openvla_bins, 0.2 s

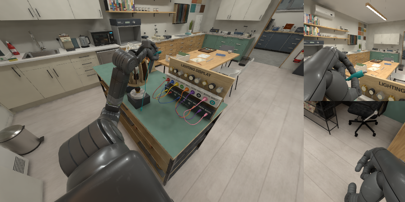R 696 403 276, 15 32 94, 83 47 -29, 15, tips 17 26 106, 17 68 108, 6 43 74, -10 40 66, -22 39 60. L 34 -247 533, 72 5 69, 12 97 -20, 0, tips 18 -35 106, 19 -56 108, 6 -45 62, -10 -43 55, -22 -42 51. Base. Head 52 40. Camera 614, 0 -76 -65

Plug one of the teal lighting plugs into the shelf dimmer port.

128 128 128 128 128 128 40 128 128 128 128 128 128 128 128 128 128 128 128 128 128 128 133 126 135 128 122 123 1 127 135 133 127 123 133 128 128 128 128 128 128 128 128 127 128 128 128 128 128
